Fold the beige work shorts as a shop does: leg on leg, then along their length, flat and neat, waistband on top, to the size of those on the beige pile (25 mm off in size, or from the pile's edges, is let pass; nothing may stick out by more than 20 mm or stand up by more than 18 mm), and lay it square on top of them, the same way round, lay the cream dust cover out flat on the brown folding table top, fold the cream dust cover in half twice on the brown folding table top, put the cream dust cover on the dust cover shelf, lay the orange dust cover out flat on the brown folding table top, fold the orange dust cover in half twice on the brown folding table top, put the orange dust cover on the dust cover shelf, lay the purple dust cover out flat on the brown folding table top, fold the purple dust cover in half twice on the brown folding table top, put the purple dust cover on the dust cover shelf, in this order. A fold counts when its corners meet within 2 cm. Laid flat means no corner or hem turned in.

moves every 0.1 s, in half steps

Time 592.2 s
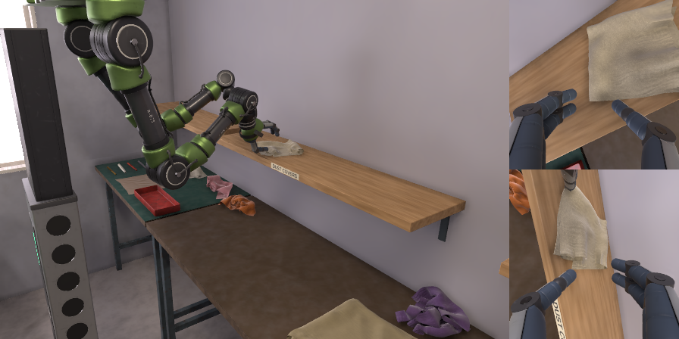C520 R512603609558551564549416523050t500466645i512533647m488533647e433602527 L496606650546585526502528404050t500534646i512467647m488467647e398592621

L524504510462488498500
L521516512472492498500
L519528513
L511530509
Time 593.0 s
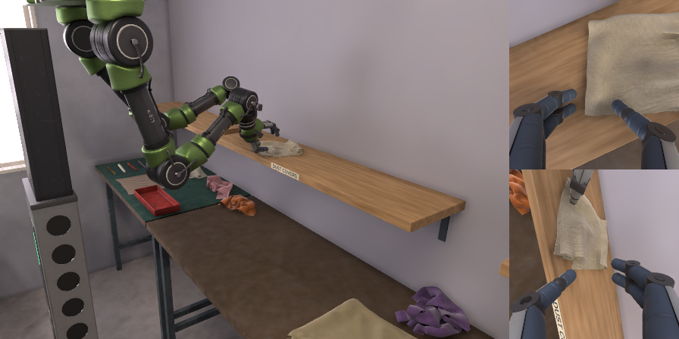C520 R512603609558551564549416523050t500466645i512533647m488533647e433602527 L500613652545588513508510401050t500534646i512467647m488467647e400590626

L499520498
hold
hold
hold
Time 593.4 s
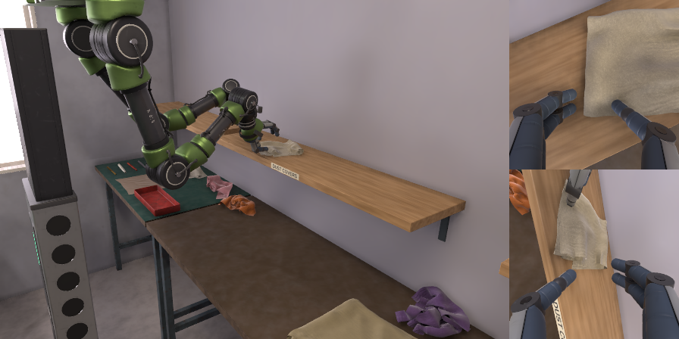C520 R512603609558551564549416523050t500466645i512533647m488533647e433602527 L501615652546588512508510401050t500534646i512467647m488467647e400590625

Lt500496500i500504500m500504500
Lt500488500i500512500m500512500
Lt500488500i500512500m500512500
Lt500488500i500512500m500512500
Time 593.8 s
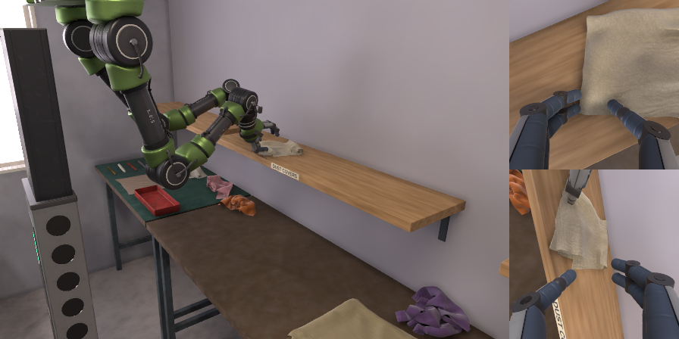C520 R512603609558551564549416522050t500466645i512533647m488533647e433602527 L501615652546588512508510401033t500525646i512476647m488475647e400590625

Lt500488500i500512500m500513500
L496504498500500500500t500497499i500502499m500504499
Lt500494498i500505499m500508498
Lt500492497i500506498m500511497
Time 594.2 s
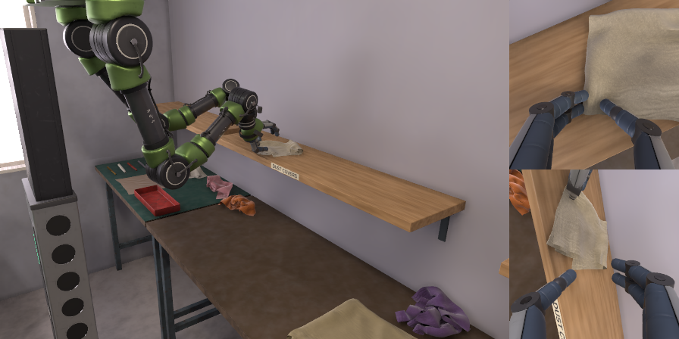C520 R512603609558551564549416523050t500466645i512533647m488533647e433602527 L501615653546588513508511401018t500517645i512484646m488480647e400590625

hold
hold
Li500503499
Lt500498500m500504499
Li500502500m500504499
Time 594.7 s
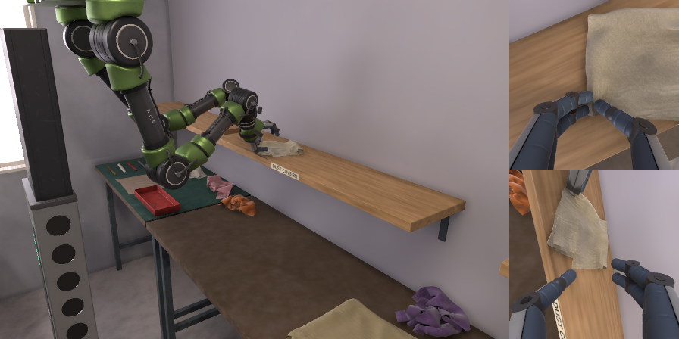C520 R512603609558551564549416523050t500466645i512533647m488533647e433602527 L501615653546588513508510401002t500508643i512491644m488487645e400590625

hold
Lt500499500m500504500
Lt500498500i500502500
Lm500504500
Lm500505499
Lm500504499
L499502498t500501501i500500501m500503500
L499500498t500502501i500499501m500502500
Lt500502501
hold
Lt500502501i500499501m500501501
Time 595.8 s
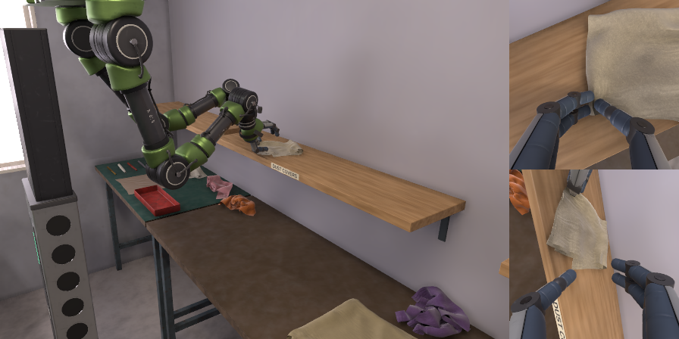C520 R512603609558551564549416523050t500466645i512533647m488533647e433602527 L501615653546588513508510401002t500509644i512492646m488489646e400590625

L498500497
Lm500500501
hold
Lt500499500m500501500
Lt500494498i500504498m500505498
Lt500489495i500508496m500509496
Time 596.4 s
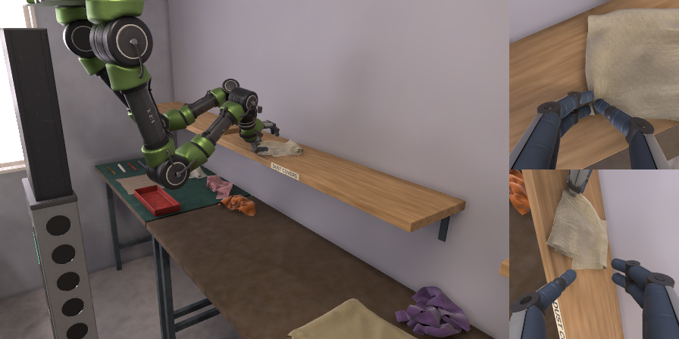C520 R512603609558551564549416523050t500466645i512533647m488533647e433602527 L500615652546588513508510401000t500508644i512492646m488490646e400590625

Lt500487493i500511495m500512495
Lt500490495
Lt500493497i500505498m500508497
L497498500t500492496i500505498m500509497
L496488498
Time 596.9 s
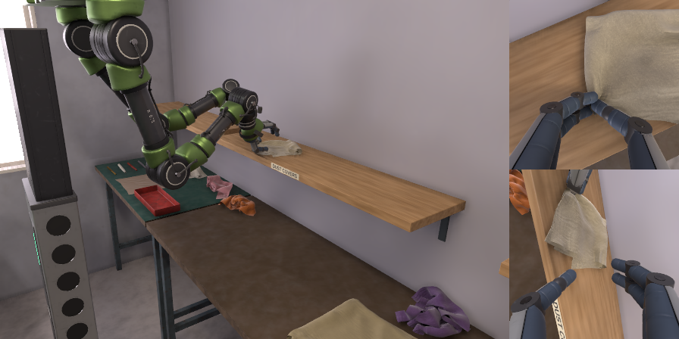C520 R512603609558551564549416523050t500466645i512533647m488533647e433602527 L500615652546588513508510401000t500505643i512497644m488492645e400590625

L493478497
L490470497t500494497i500503499m500508497
L489464498t500498499i500500501m500504498
L489464498t500499500i500499501m500503499
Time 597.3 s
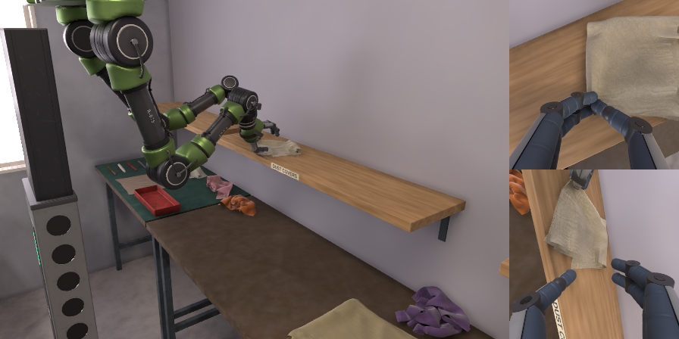C520 R512603609558551564549416523050t500466645i512533647m488533647e433602527 L499610652546588513508510401000t500505643i512496645m488492645e400590625

L489464498
L490474497
hold
Lm500504499
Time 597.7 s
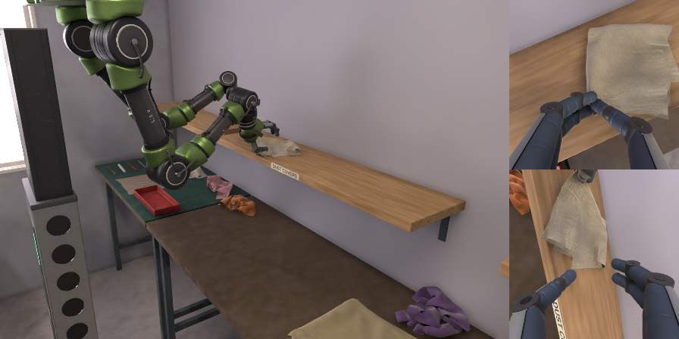C520 R512603609558551564549416523050t500466645i512533647m488533647e433602527 L498607652546588513508510401000t500505643i512495645m488492646e400590626

hold
L499498498
Lt500497499
Li500501499
hold
hold
L500498500i500501500
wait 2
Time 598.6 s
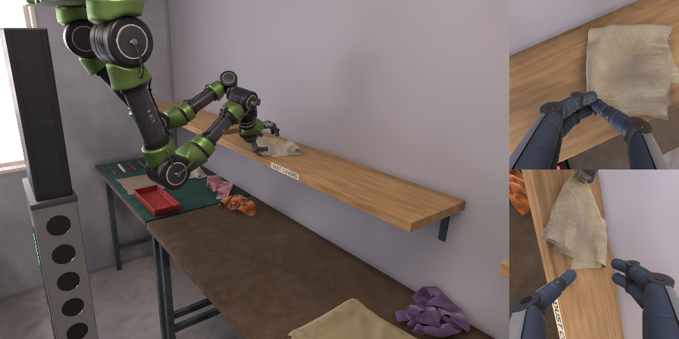C520 R512603609558551564549416523050t500466645i512533647m488533647e433602527 L499607652546588513508510401000t500505643i512496645m488492646e401589626

hold
hold
R479502495501504492500t500495500i500505500m500505500 L490494497501498494500
R460506492505506484500 L484490495502496489500
R443510489506508478500 L477486492502494486500
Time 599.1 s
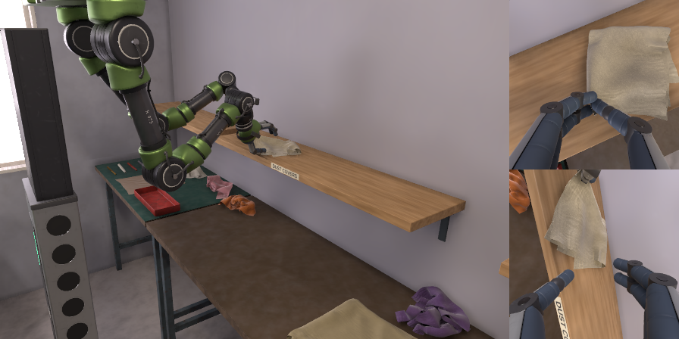C520 R509603609561547564545413521058t500462645i512536647m488537647e430603525 L498606652548587513509510401000t500505643i512496645m488492646e399590625

R433510487507508475500 L474482492503494483500
R433510487506510474500 L474482492503492483500
R436512487506510474500i500501500 L477482492503492483500
R445518488508510474500 L477484492503492483500
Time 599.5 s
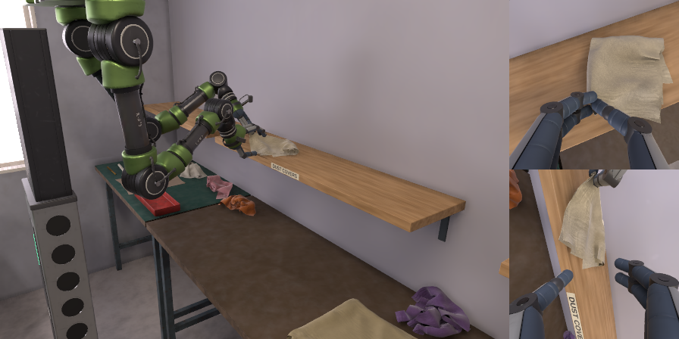C520 R499605607570536561534407516060t500461645i512537647m488537647e419606516 L494603651555582517514510402000t500505643i512496645m488492646e393594623

R453526490510510476500 L474484492503494483500
R460530489510510476500 L471484491503494483500
R463532490508510474500 L469484491503494483500
R463532490508510474500 L467486489504494482500
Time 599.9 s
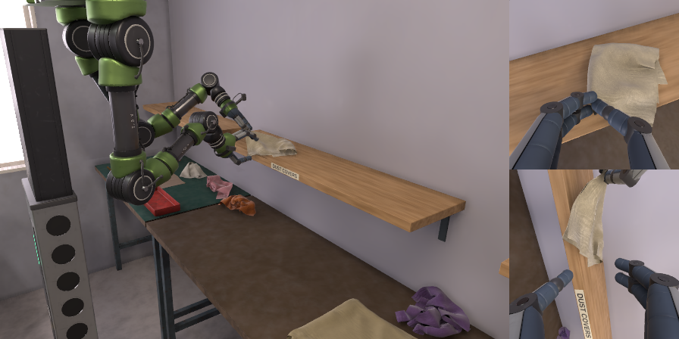C520 R493609606578524558522403510060t500461645i512538647m488538647e411606506 L490601650562576520519510402000t500505643i512496645m488492646e387598620

R464530491508508477500 L470486490503494483500
R473522493507506483500 L477490492503496488500
hold
hold
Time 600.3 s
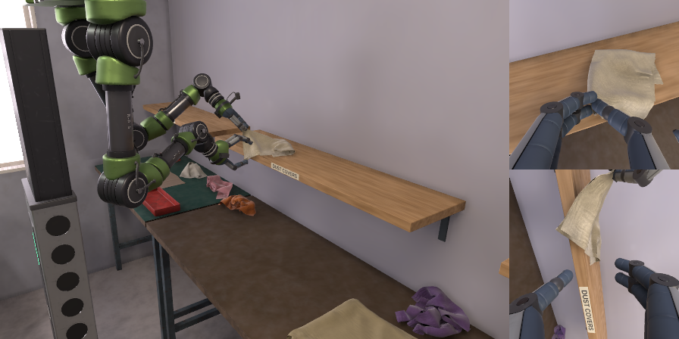C520 R490612605581514556513401506060t500461645i512538647m488538647e408605499 L487599649566572522521511403000t500505643i512496645m488492646e381600617

hold
hold
hold
hold
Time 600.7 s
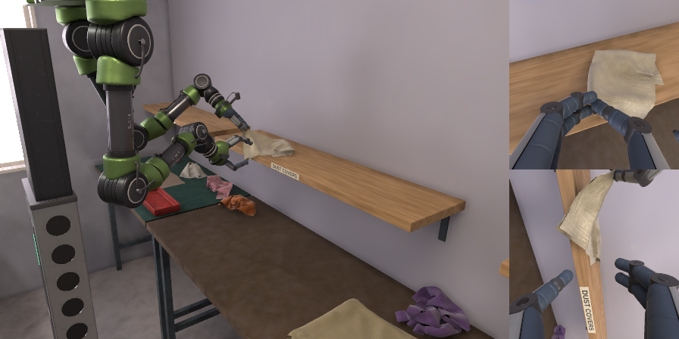C520 R490613605581514556513401506060t500461645i512538647m488538647e408605499 L487599649566572522521511403000t500505643i512496645m488492646e381600617

hold
R499498498
L496498498
hold
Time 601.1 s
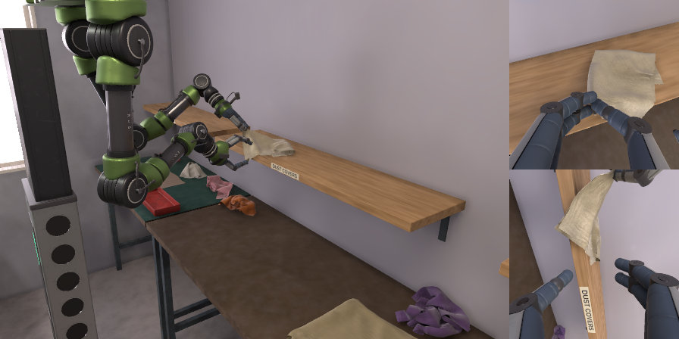C520 R490613605581514557513401506060t500461645i512538647m488538647e408605499 L487599649566572522521511403000t500505643i512496645m488492646e381600617

hold
hold
R499498498
L499498498
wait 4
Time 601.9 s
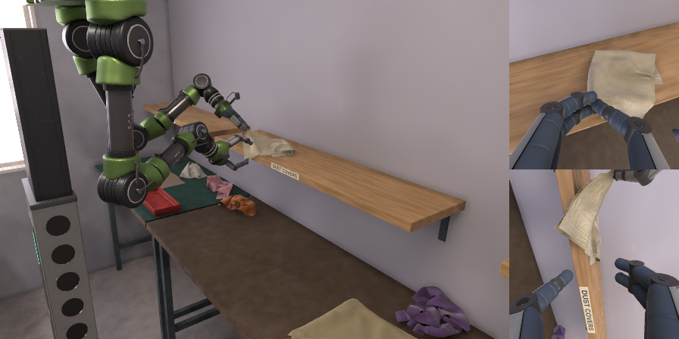C520 R490613605581514557513401506060t500461645i512538647m488538647e408605499 L487599649566572522521511403000t500505643i512496645m488492646e381601617

hold
R482516520500510500500t500493500i500507500m500507500
R466534542498520501500t500490500i500510500m500510500
R451546562498528501500m500509500
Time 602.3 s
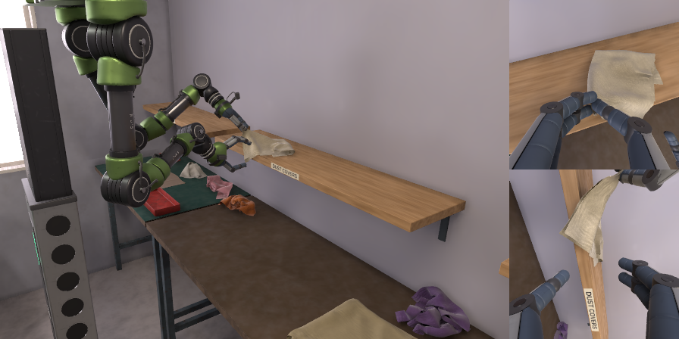C520 R487616608584515552514401505074t500454645i512545647m488544647e410606501 L487599649566572523521511403000t500505643i512496645m488492646e381600617

R450548568499528498500
R466534562499522498500
R488520551
R506508543
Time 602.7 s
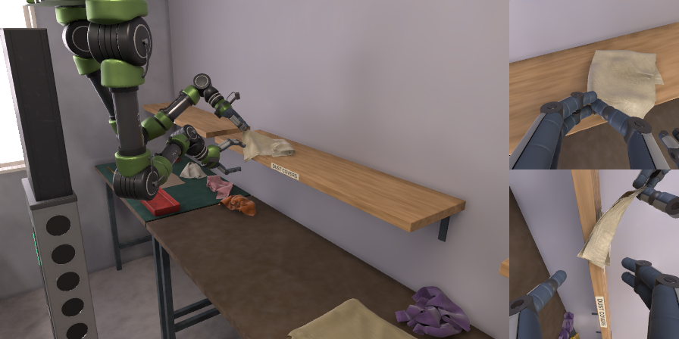C520 R483621618590514541513401505079t500451645i512547647m488547647e414606511 L487599649566572522521511403000t500505643i512496645m488492646e381600617

R515502538
R523498532
R528496529
R533494525
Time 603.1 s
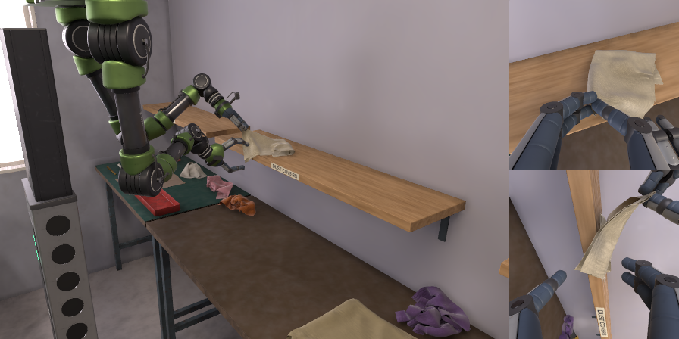C520 R487621623590514541514401504080t500451645i512547647m488547647e416606517 L487599649566572522521511403000t500505643i512496645m488492646e381601617

R531490522
R521484515
R509476506
R500472497
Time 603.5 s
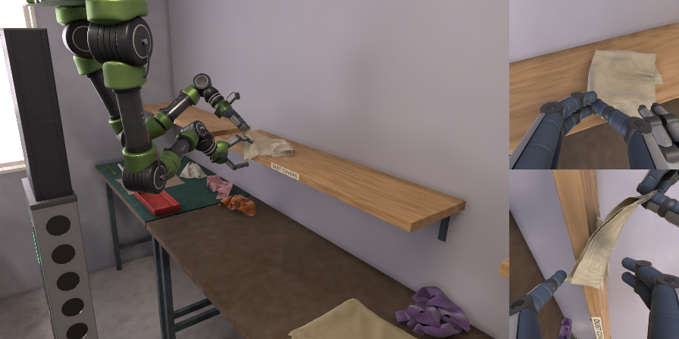C520 R490619626590514541514401505080t500451645i512547647m488547647e417605521 L487599649566572522521511403000t500505643i512496645m488492646e381601617

R496470495
R495476496
hold
hold
